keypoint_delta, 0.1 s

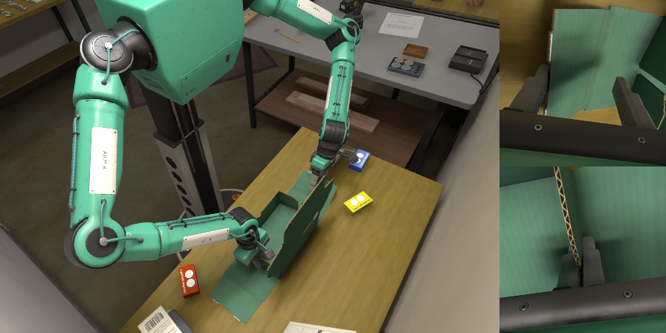R -44 966 426, 17 98 -13, -60 0 -80, 3. L 172 931 706, -21 94 -27, -56 -34 -75, 70. Base. Camera 1843, -6 76 65, 100 8 0

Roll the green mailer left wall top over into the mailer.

R500509501496501495501501503 L480481475515516521509496514 B500500500
